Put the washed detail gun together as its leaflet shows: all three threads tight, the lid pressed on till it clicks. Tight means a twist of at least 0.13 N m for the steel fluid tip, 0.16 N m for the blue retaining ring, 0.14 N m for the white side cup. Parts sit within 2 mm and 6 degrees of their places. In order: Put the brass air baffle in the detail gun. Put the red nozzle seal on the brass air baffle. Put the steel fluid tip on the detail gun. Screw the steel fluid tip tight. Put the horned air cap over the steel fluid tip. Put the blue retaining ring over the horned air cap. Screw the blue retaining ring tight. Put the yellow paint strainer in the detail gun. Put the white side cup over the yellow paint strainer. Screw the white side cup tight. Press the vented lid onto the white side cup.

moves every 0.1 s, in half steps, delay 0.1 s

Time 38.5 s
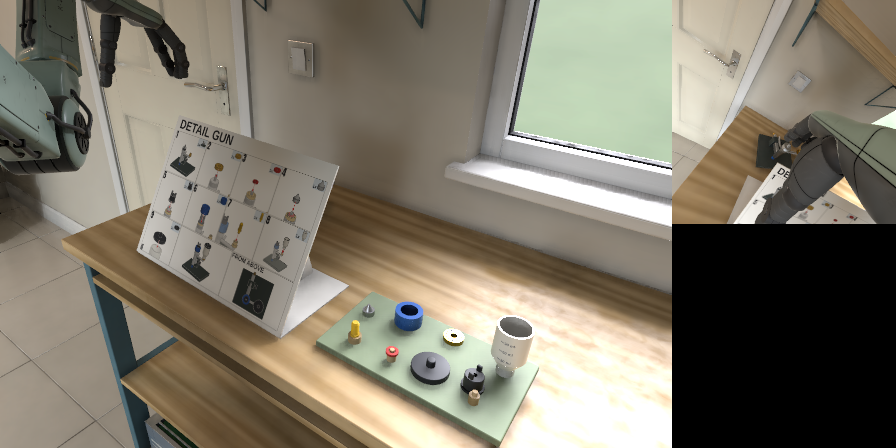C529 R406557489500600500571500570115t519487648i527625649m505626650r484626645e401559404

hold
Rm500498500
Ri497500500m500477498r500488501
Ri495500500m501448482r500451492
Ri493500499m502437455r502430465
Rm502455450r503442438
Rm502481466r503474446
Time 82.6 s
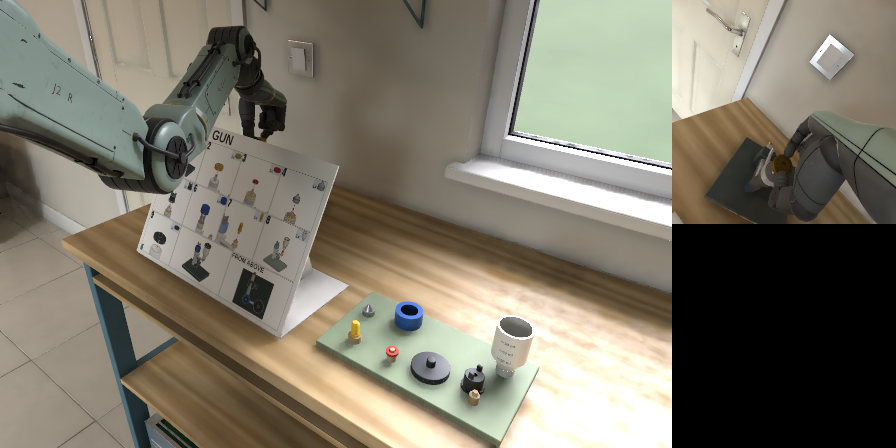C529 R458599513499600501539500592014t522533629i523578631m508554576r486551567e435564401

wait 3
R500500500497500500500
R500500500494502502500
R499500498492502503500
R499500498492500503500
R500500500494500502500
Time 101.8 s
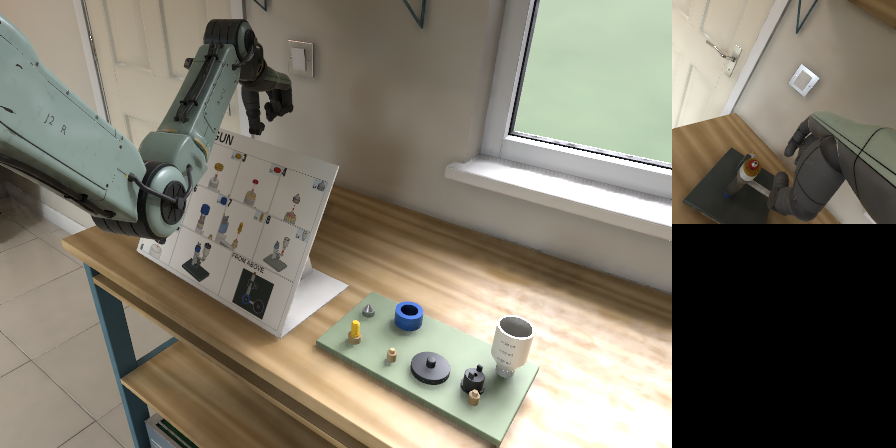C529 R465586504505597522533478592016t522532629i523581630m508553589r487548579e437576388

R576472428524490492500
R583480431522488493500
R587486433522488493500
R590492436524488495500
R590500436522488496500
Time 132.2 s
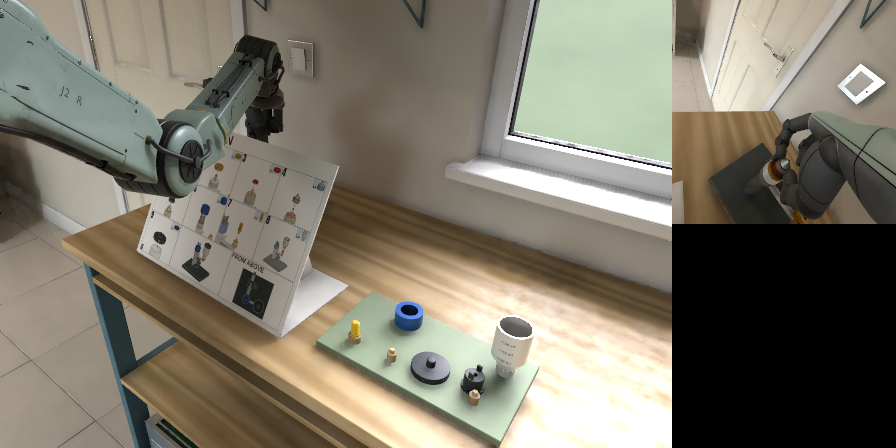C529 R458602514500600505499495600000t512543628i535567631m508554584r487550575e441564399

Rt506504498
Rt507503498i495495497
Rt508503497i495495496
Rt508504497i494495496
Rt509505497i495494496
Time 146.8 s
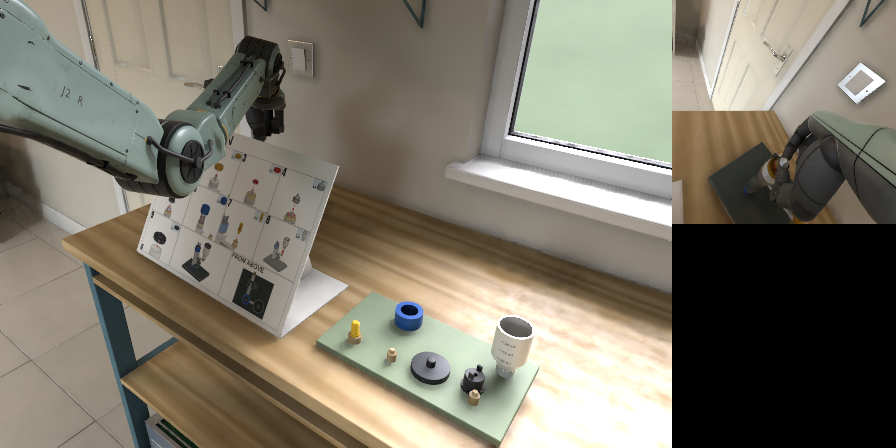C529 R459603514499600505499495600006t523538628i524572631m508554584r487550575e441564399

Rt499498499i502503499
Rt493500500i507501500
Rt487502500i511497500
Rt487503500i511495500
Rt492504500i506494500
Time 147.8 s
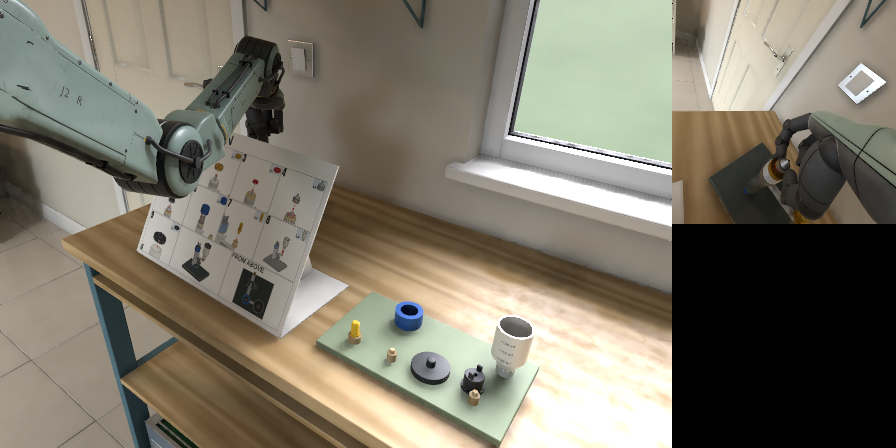C529 R458602514500600505499495600000t511543628i535568631m508554584r487550575e441564399

Rt507504498
Rt507504498i495495496
Rt508504497
Rt509504497i495495496
Ri496494496
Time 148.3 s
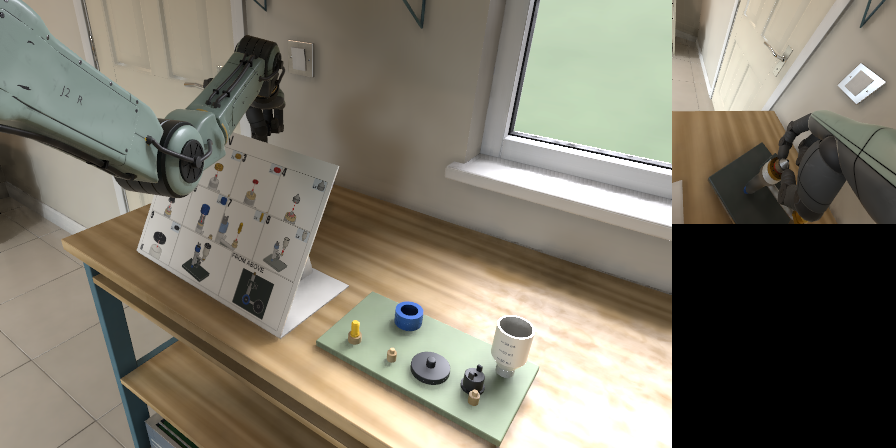C529 R459602514500600505499495600003t515540628i530570631m508554584r487550575e441564399

Rt507506498
Ri498494497
Rt502499500i500502500
Rt501497500i500505500
R497500500t499497499i501504499
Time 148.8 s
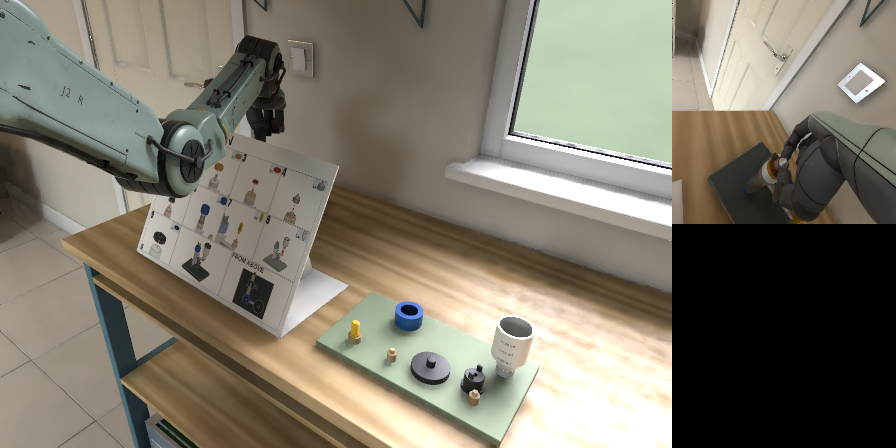C529 R459603514500600505499495600006t520538629i526572631m508554584r487550575e441564399

Rt496499500i504501500
Rt492501500i508498500
Rt490502500i509496500
Rt493503500i506495500
Rt498505499i501494499
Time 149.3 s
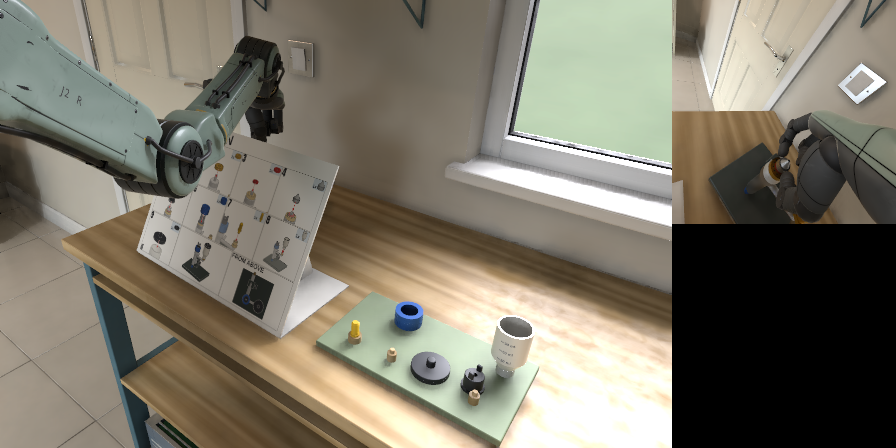C529 R458603514500600505499495600007t511537628i536572631m508554584r487550575e441564399

Rt504508499i497492498
Rt506509498i495492497
Rt506505499
hold
Ri496494497
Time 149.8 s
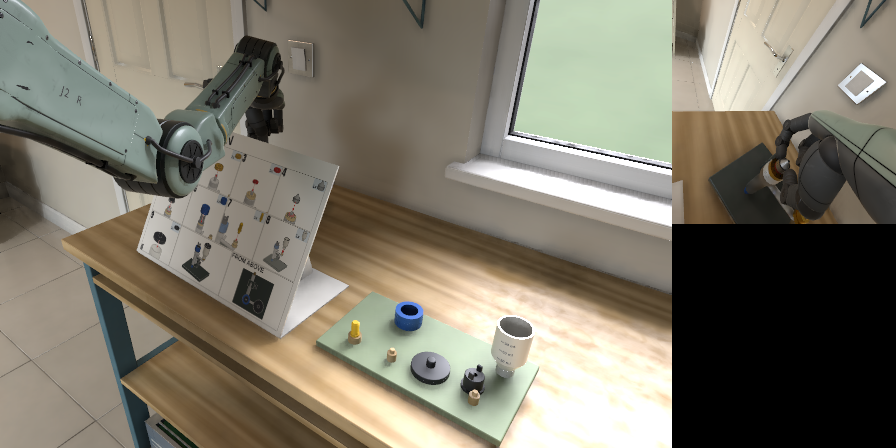C529 R458603514500600505499495600000t512542628i535568631m508554584r487550575e441564399

hold
Rt505505498i496494497
Ri496494497
Rt505505498
Rt505505498
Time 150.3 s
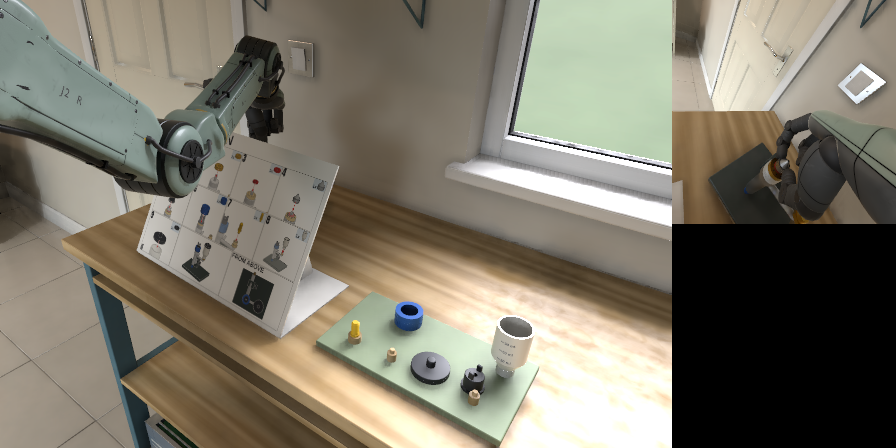C529 R458602514500600505499495600000t513541628i534568631m508554584r487550575e441564399

Ri497494497
Rt503506498
Rt500501499i500498498
Rt497497499i502502499
Ri502503499
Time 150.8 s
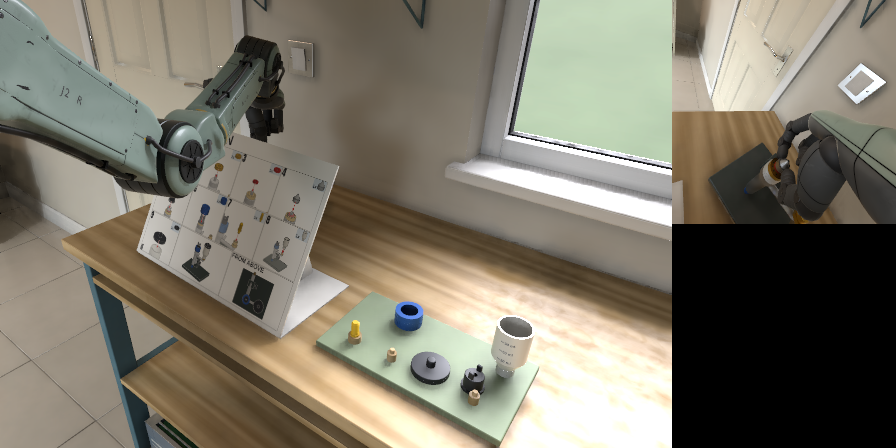C529 R458602514500600505499495600002t514541629i533569632m508554584r487550575e441564399

Rt501497500i499504500
Rt506497500i495504500
Rt509497500i491504500
Rt509498500i492503500
Rt498500500i501500500m500500501r500500501
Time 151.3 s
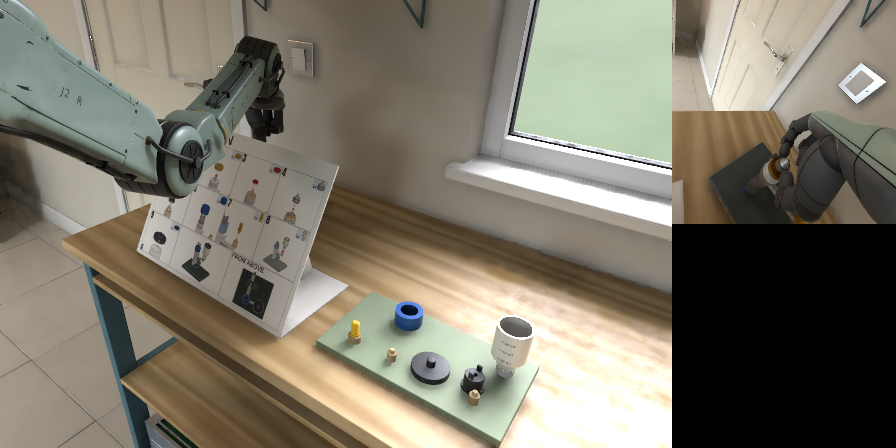C529 R458603514500600505499495600009t518536628i529575631m508554584r487550575e441564399

Rt500499501i499502500m500499504r500499504
Rt501499501i497502500m500499505r500499504
Rr500499503
R497492500t502497500i497504499m500500502
R496482498497500500500t501497500i499503500
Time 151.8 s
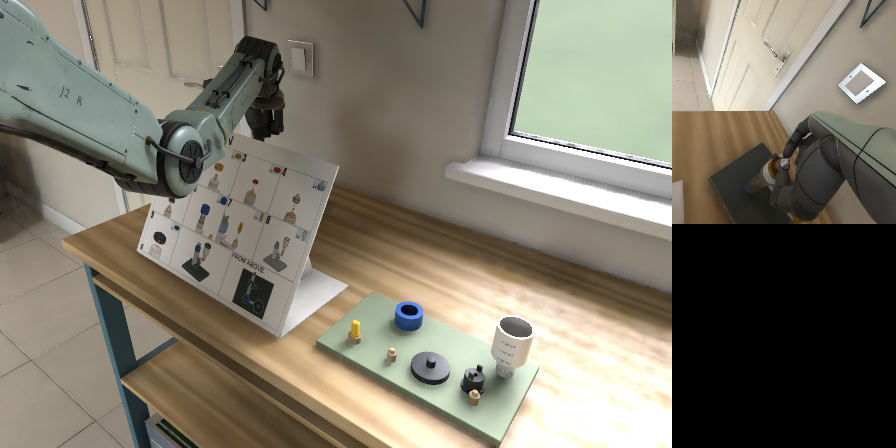C529 R458602514500600505499495600012t522535629i524578631m508553589r487548579e441564399

R493478498
R493480498497500500500
R496488498
hold
hold
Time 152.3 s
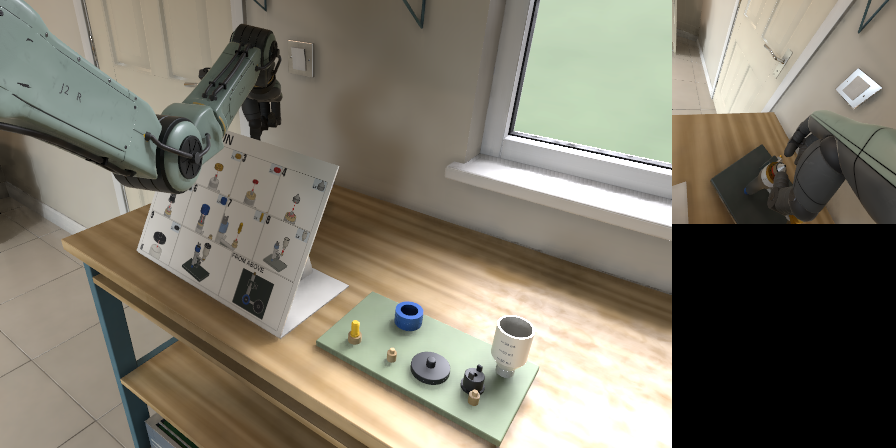C529 R457598513500600504499496600016t522532629i523581631m508553590r487548580e441563400

hold
Rt500497505i498505506
Rt500485515i496518516
Rt502469519i497534517
Rt499463513i499532510
Rt499472504i501523501
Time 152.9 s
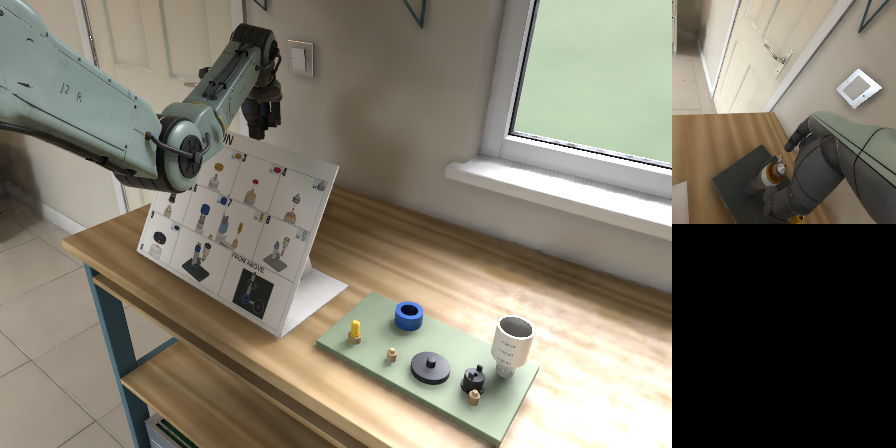C529 R457598513500600503499497600064t523501649i519615650m508553590r487548580e441563401

Rt496486499
Rt498495499
hold
Rt499504501i499499500
Rt499507501i499496501
Ri500496501
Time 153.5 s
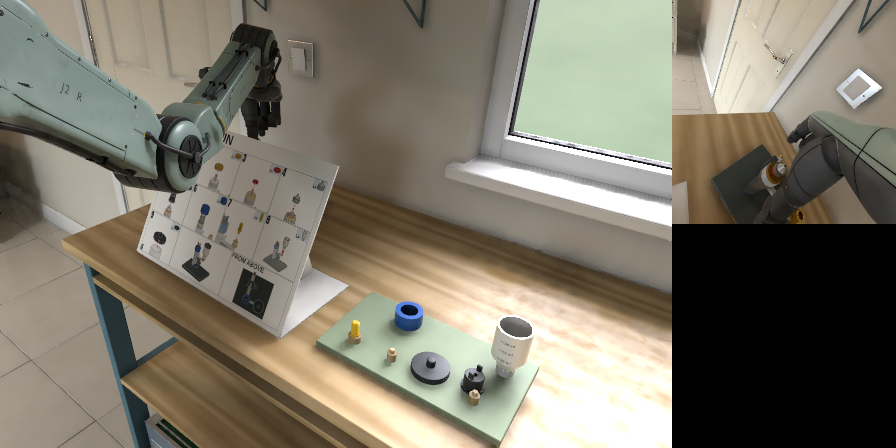C529 R457598513500600503499497600080t520489648i519624649m508553590r487548580e441563401

Ri500494501
Ri500493501
Ri500494500
Rt500499500i500495500
Rt500495500i500496500
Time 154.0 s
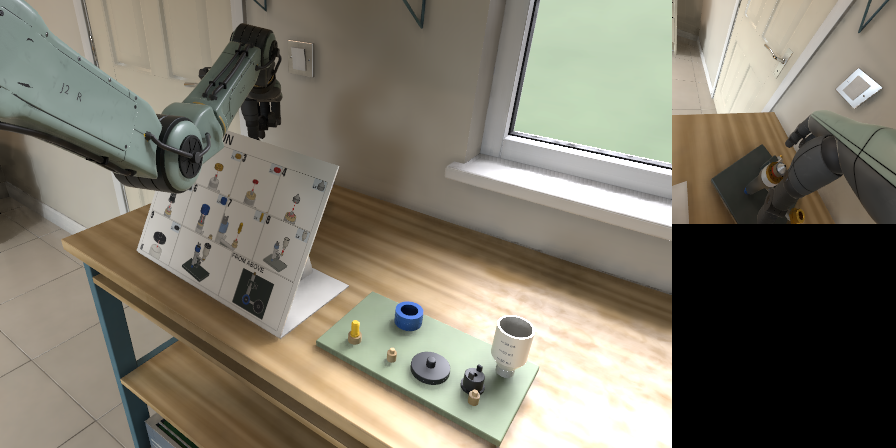C529 R457598513500600503499497600070t519494649i519614650m508553590r487548580e441563401

Ri500495500
Ri500495500
Ri500496500
Ri500495500
Ri500495500
Ri500495500
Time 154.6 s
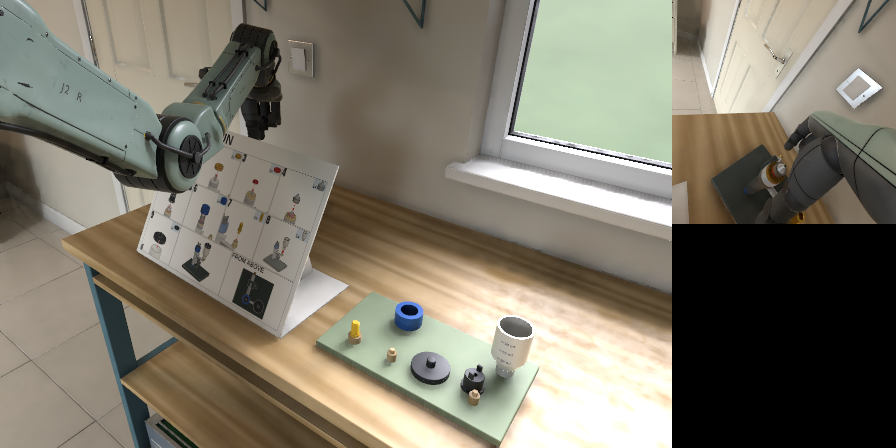C529 R457598513500600503499497600071t519489648i520605650m508553590r487548580e441563400

Ri500495500
Ri500495500
Ri500495500
Ri500495500
Ri500495500
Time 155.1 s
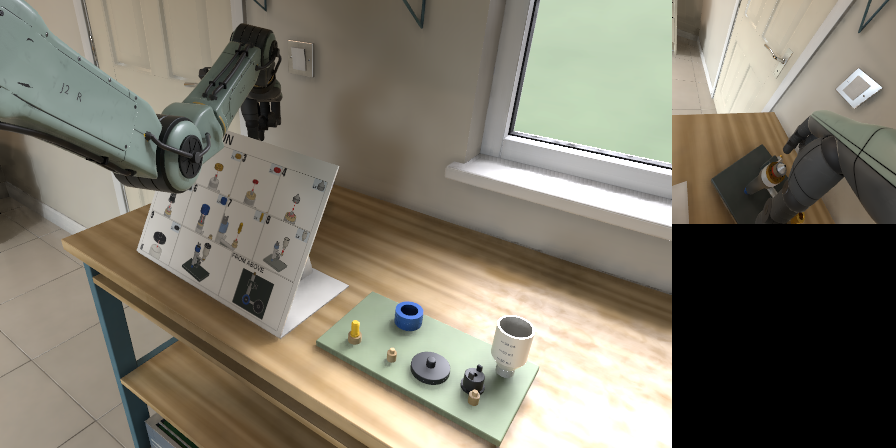C529 R457598513500600503499497600067t519489648i520597650m508553590r487548580e441563401

Ri500495500
Ri500495500
Ri500495500
Ri500495500
Ri500495500
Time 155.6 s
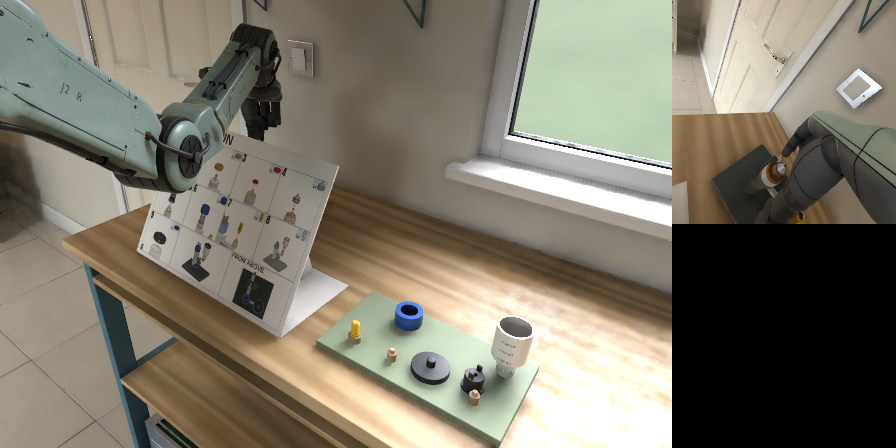C529 R457598513500600503499497600063t519489648i520589650m508553590r487548580e441563401

Ri500495500
Ri500495500
Ri500494500
Ri500494500
Ri500494500
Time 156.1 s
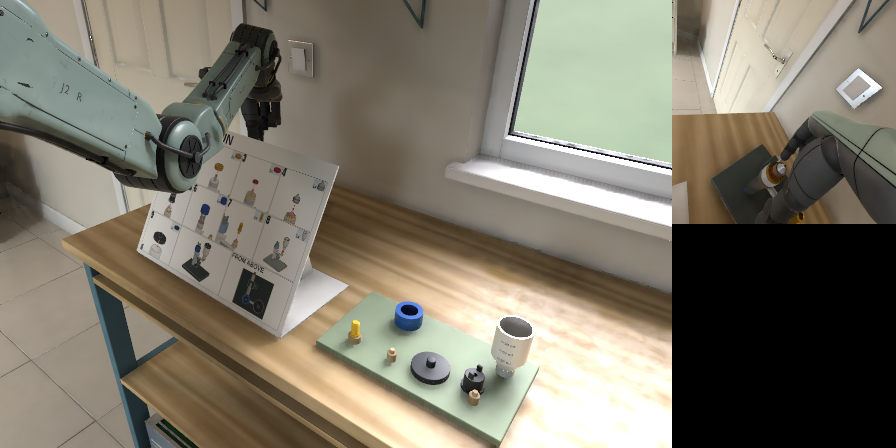C529 R457598513500600503499497600059t519489648i520581650m508553590r487548580e441563401

Ri501494500
Ri501494500
Ri501494500
Ri500494500
Rt500506502i500497499
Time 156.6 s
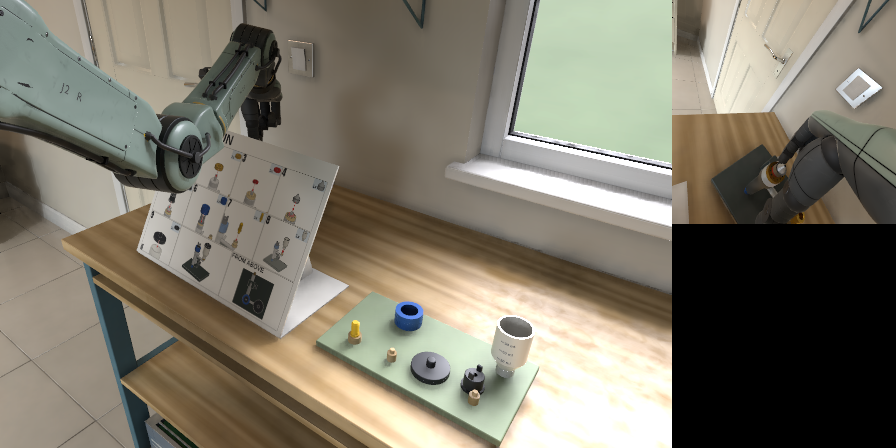C529 R457598513500600503499497600055t519489648i521573651m508553590r487548580e441563401

Rt500511503i501493497m500500497r500500498
Rt500516503i502488495m500499496r500500496
Rt501515502i503486495m500500496
Rm500500496r500500496
Ri502488496m500500496r500500497
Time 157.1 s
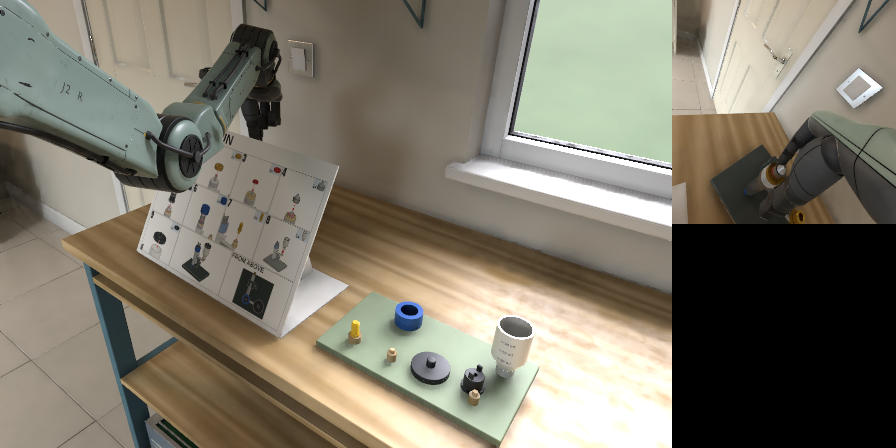C529 R457598514500600503499497600035t520507651i522570649m508552585r487548576e441563401

Rt500502500i501488496m500500496r500500497
Rm500500496r500501497
Rm500500496r500501497
Ri502487496m500500496r500501497
Rr500501497
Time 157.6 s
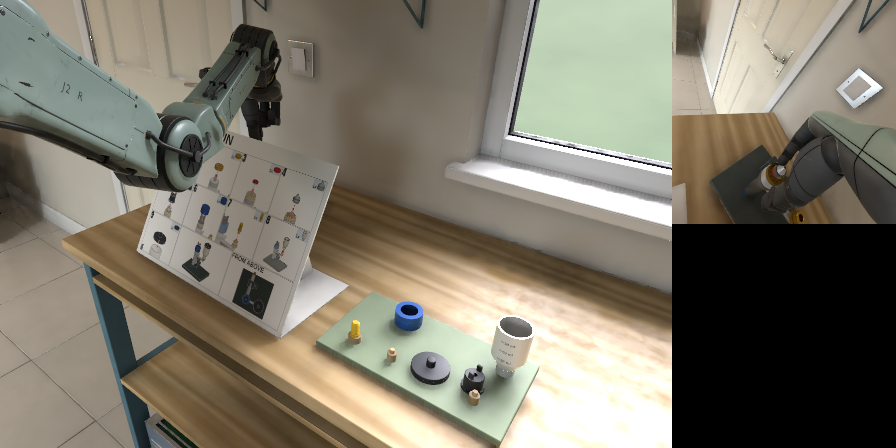C529 R457598514500600503499497600032t520510652i522569649m508553580r487549571e441563401

Rm500501498
Rm500501498r500501498
Rr500502499
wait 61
R500498497500500500500
hold
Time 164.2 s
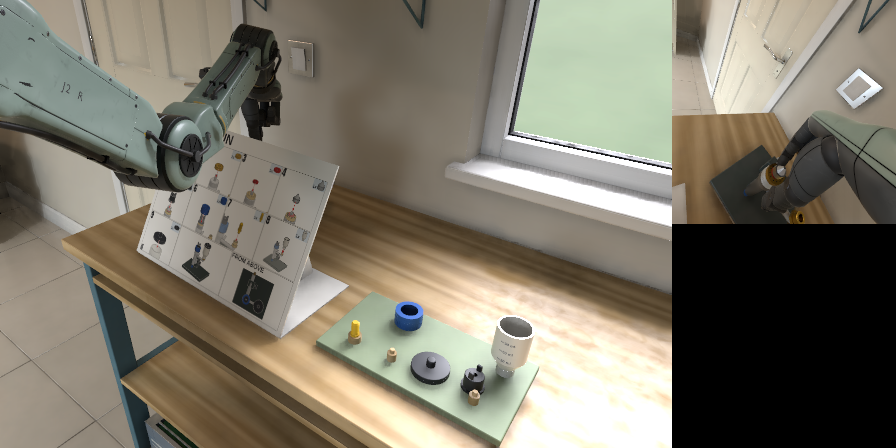C529 R457598514500600504499496600032t520510652i522569649m508554575r487552567e441563401

Rt500501500
Ri502488496
Ri502490496
R500498493t499493499i499507502m500500502r500498503
R500498490t500483498i498534504m500499505r500499506
Rt499478496i497553499m500499508r500497509
Rt500483497i499543497r500499507
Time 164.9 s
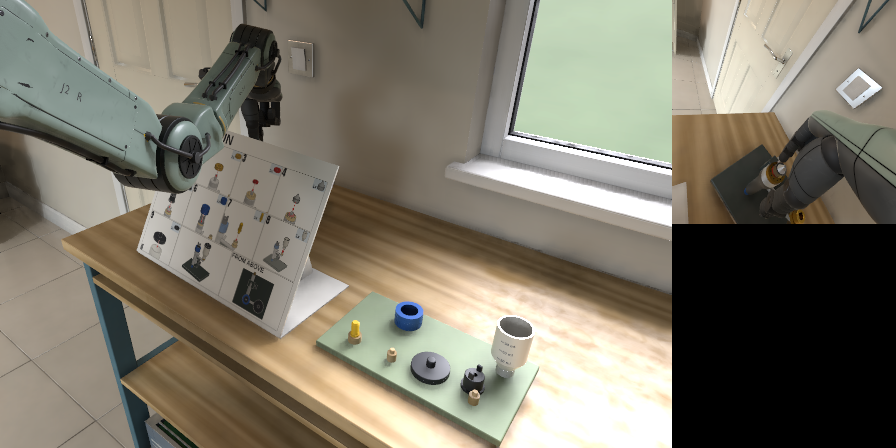C529 R457598513500600504499496600062t520496650i519601653m508553581r487550574e441563400

Ri500524495m500500508r500499506
Rm500500507
Rr500499502
hold
R500498500
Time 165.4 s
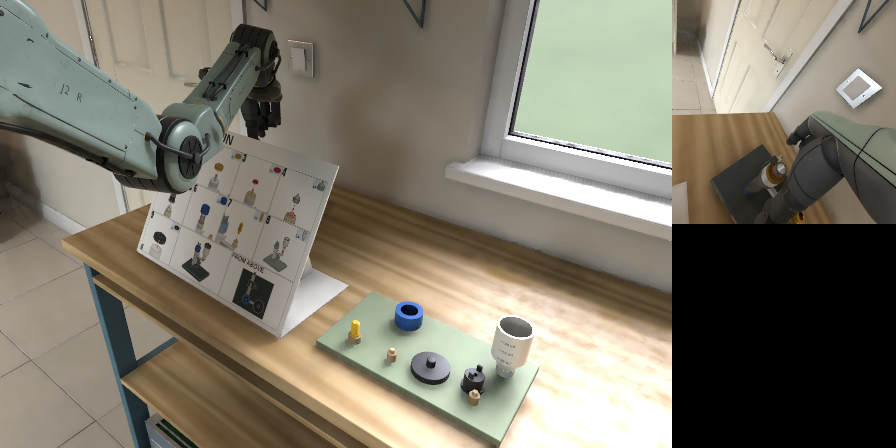C529 R457598513500600503499497600081t520487647i520621650m508552590r487548580e441563400

hold
hold
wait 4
R500502500t500506501i500499500
Rt500510501i500496500
Rt500512501i500493500
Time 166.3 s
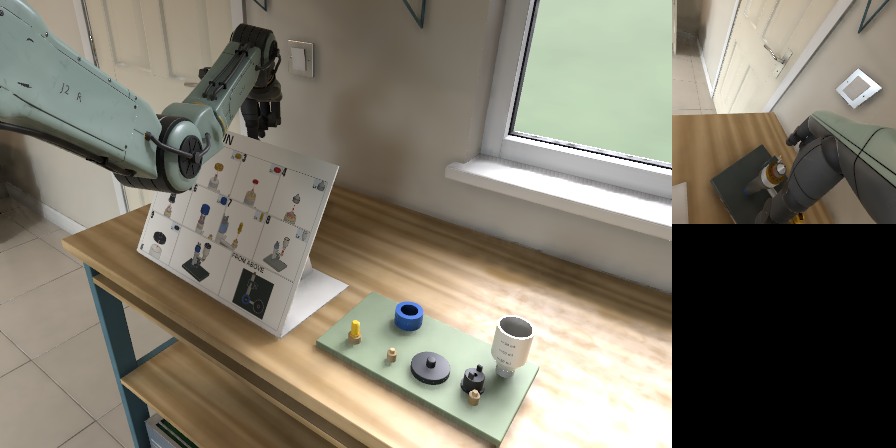C529 R457598513500600503499497600075t520491648i520617651m508553590r487548580e441563400

Rt500511500i500495499
Rt500510500i500496498
Rt500510500i500495499
Rt500511500i500493500
Rt500511500i500491500
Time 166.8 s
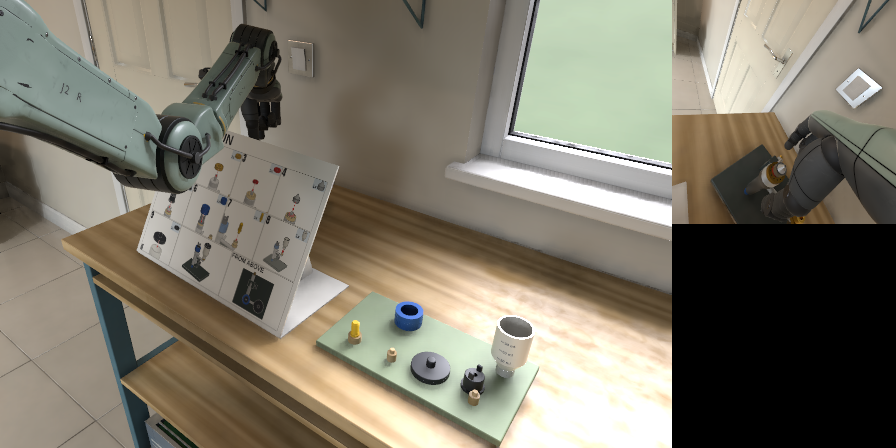C529 R457598513500600503499497600050t520510649i520606650m508553590r487548580e441563400

Rt500510500i500490500
Rt500510500i500489500
Rt500509500i500489500
Rt500509500i500489500
Rt499509500i500489500
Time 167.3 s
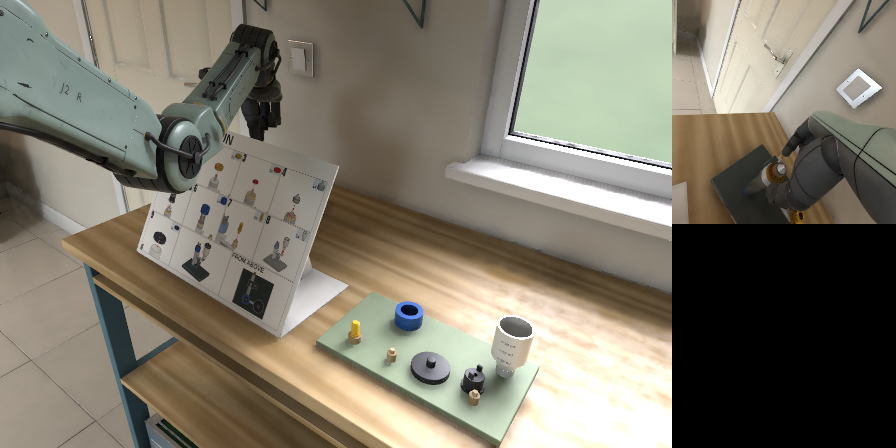C529 R457598513500600504499496600026t520525649i520589650m508553590r487548580e441563400

Rt500500499i500497500
Rt501506499i501492499m500500497r500500498
Rt500501500i500497500m499500500r500501500
Rt500502501r500500501
Rt500501500i500497500m500500501r500500501
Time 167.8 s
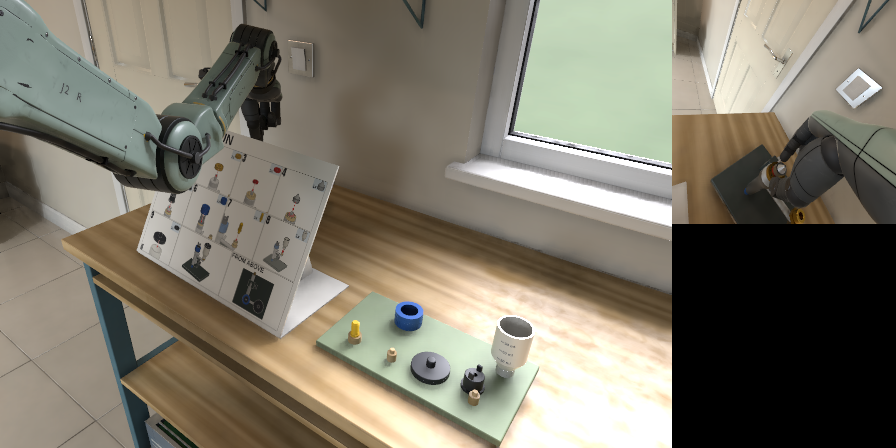C529 R457598513500600504499496600017t520531648i520580650m508552589r487549579e441563400

Rt500508498i501491498m500500497r500500497
Rt500501500i500501500m500500501r500500499
Rm500500501r500500501
Ri499505501
hold
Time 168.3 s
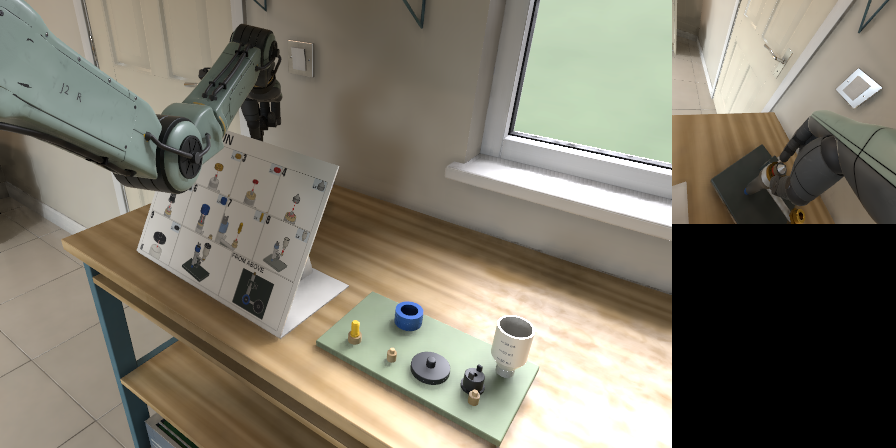C529 R457598513500600504499496600015t520532649i520580650m508552589r487549580e441563400

Rt500502500i500498500
Rt500506500i501495500
Ri501495500
Rt500505500i501495500
Rt500499500i500495500
Rt500499500i500495500
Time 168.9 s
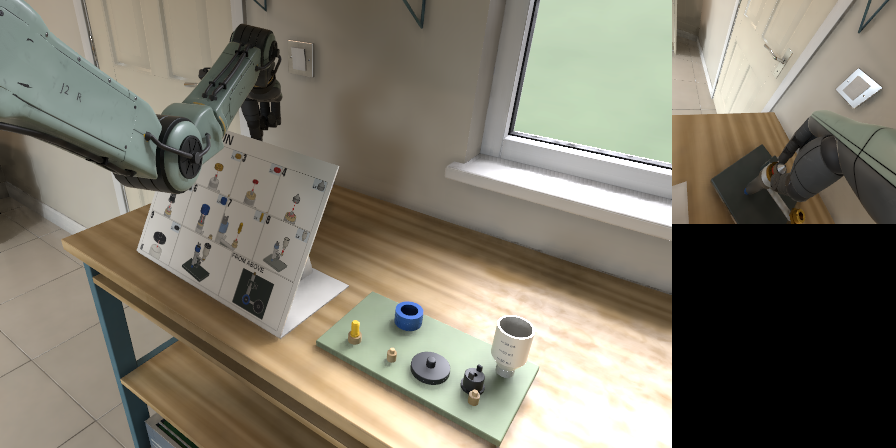C529 R457598513500600503499497600007t520537649i521574650m508552589r487549580e441563400

Rt500502499i500499499
Rt501509498i501494498m500500499r500500498
Rt501514496i502488496m500500496r500500496
Rt501516495i502485495
Rt501515496m500500496r500500496
Rm500500496r500500497
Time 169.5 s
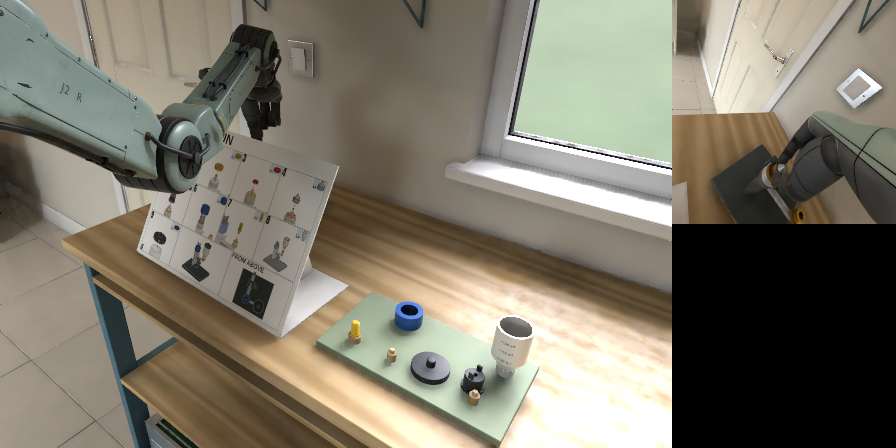C529 R457598513500600503499497600005t519539648i521572650m508553585r487549575e441563400

Rm500500496r500500497
Rm500500496r500501497
hold
Rt502513496i502487496m500500502r500500501
Rt500500499i500500499m500500504r500499504
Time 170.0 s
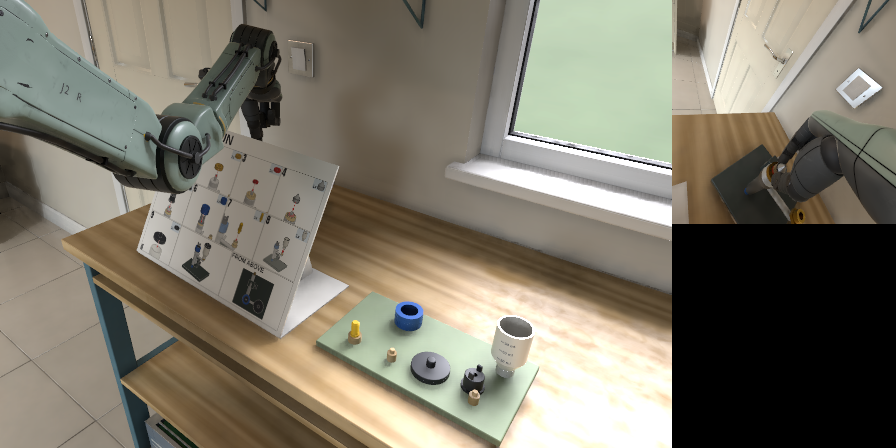C529 R457598513500600503499497600005t519538648i521572650m508553580r487550571e441563400

Rt499495500i501505500m500500505r500499505
Rt495497500i504504500m500500504
Rt490501500i510500500r500500503
Rt487506500i513495500m500501502
Rt489508500i511492500m500501502r500500502
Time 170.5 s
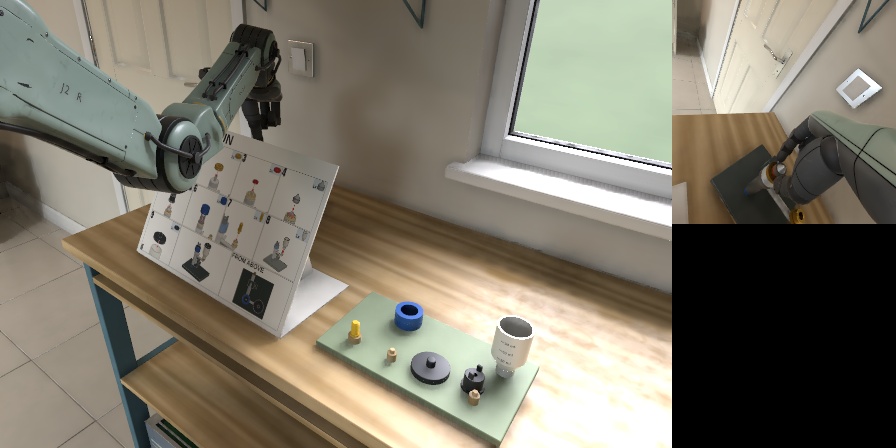C529 R457598513500600504499496600007t509537648i532574650m508553587r487548578e441563400

Rt496508500i503492499r500500502
Rt505511499i496489497m500500502
Rt512514498i493486495
Rt514509499i494490497r500500501
Rt514509499m500500501
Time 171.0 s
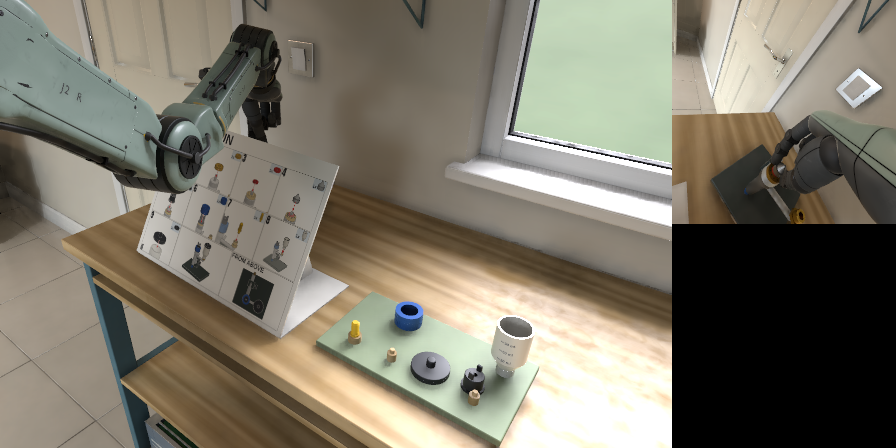C529 R457598513500600503499497600000t506545648i533565649m508553589r487548580e441563400

Ri495490496
Rt513511497i495489495
Rt513512496i495488495
Rt513514495i495487494r500500501
Rt512515494i496486494
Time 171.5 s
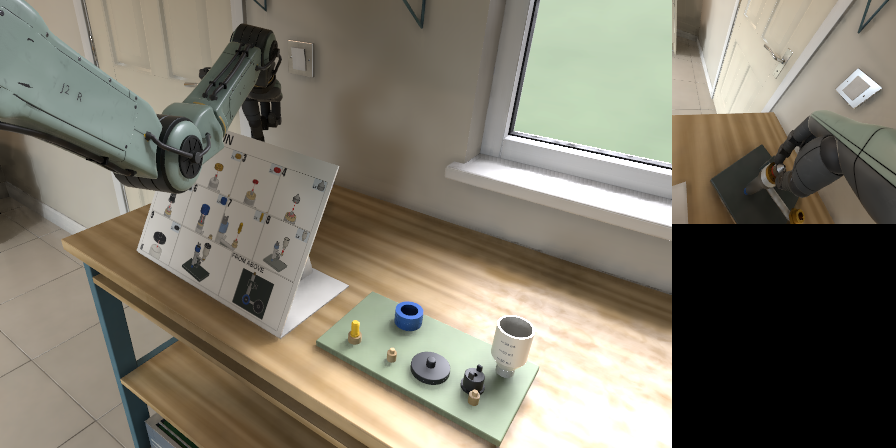C529 R457598513500600504499496600003t513540649i527570650m508553590r487548581e441563400

Rt511516494i497486494
Rt510517494m500500501
Rt504500500i498501500
Rt503497500i499504500
Rt503496500i499505500
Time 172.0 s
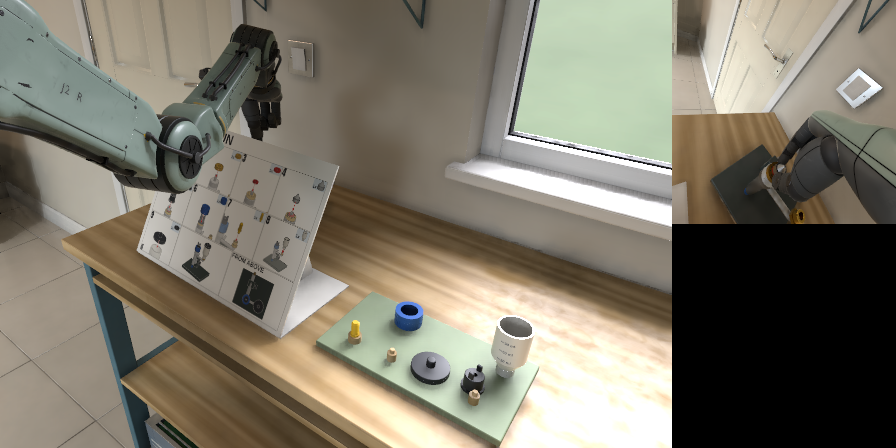C529 R457598513500600504499496600007t518537649i521573650m508553591r487548581e441563400

Rt499497500i501503500
Rt492500500i507500500
Rt486504500i512496500
Rt486508500i513493500
Rt492509500i508492500
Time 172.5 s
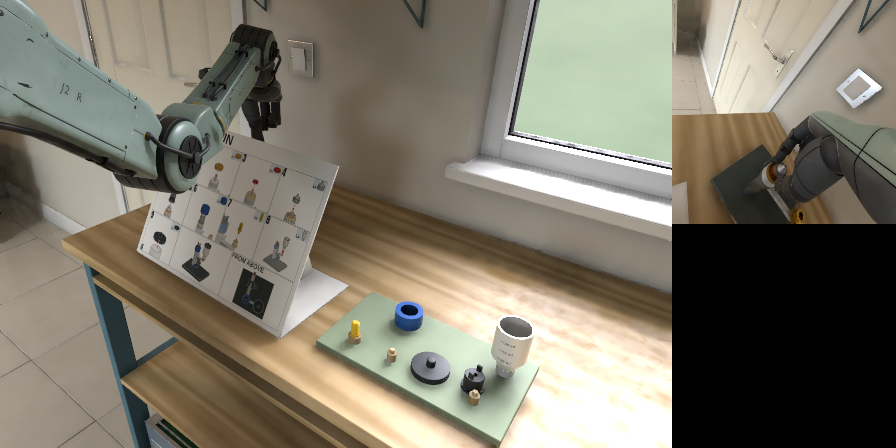C529 R457598513500600503499497600008t509537649i531574650m508553591r487548581e441563400

Rt502511499i500490498
Rt510513498i494486496
Rt513514497i493486495
Rt514508499i495490496
Rt514509499i495490496
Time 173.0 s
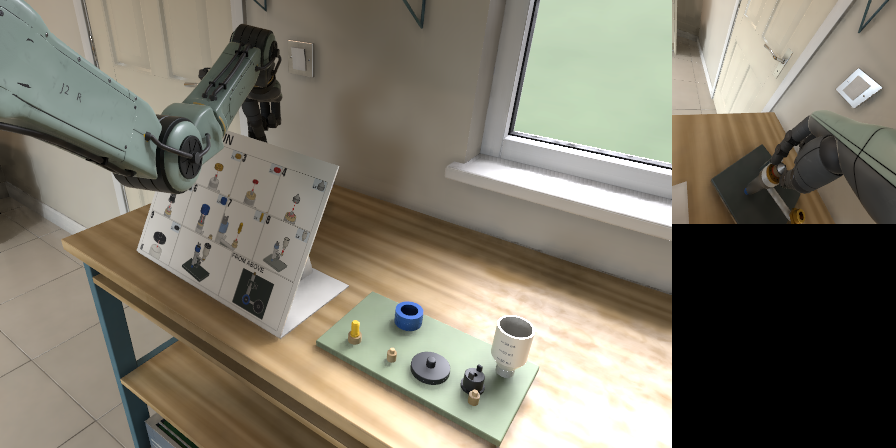C529 R457598513500600503499497600000t506545649i533565650m508553591r487548581e441563400

Rt514510498
Rt514511497i494489495
Rt514512495i494489494
Rt515513495
Rt515515495i496487494
